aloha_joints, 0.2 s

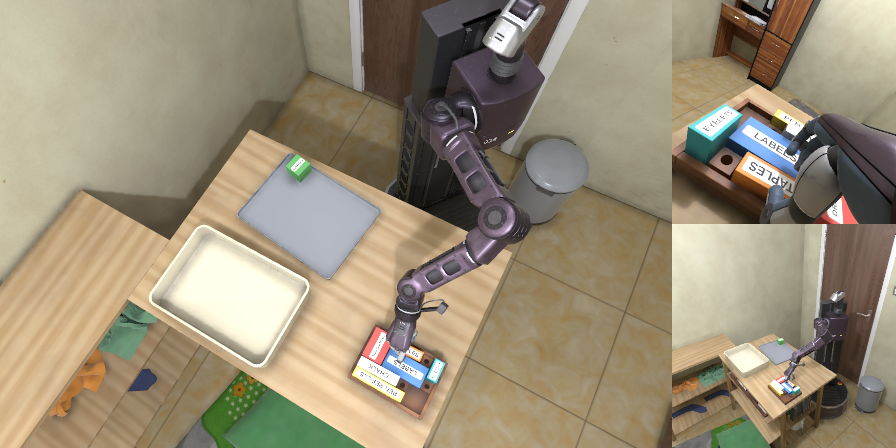R joints 102 -1 128 102 -33 -43 -83, 504 -447 861, 27 6 -96, 60 -79 12, 23, tips 13 15 90, 13 64 92, 5 37 62, -8 34 55, -18 33 50. Torso joints 621. Base. Camera 624 -607 2148, -37 9 -92, 39 92 -7
[1.782, -0.011, 2.229, 1.772, -0.576, -0.749, -1.456, 0.28, 0.013, 0.015, 0.090, 0.013, 0.064, 0.092, 0.005, 0.037, 0.062, -0.008, 0.034, 0.055, -0.018, 0.033, 0.050, 0.621, 0.000, 0.000, 0.000]

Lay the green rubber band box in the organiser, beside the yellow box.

[1.781, -0.011, 2.229, 1.772, -0.576, -0.749, -1.456, 0.34, 0.014, 0.011, 0.097, 0.013, 0.070, 0.100, 0.005, 0.037, 0.072, -0.008, 0.034, 0.055, -0.017, 0.032, 0.050, 0.621, 0.000, 0.000, 0.000]
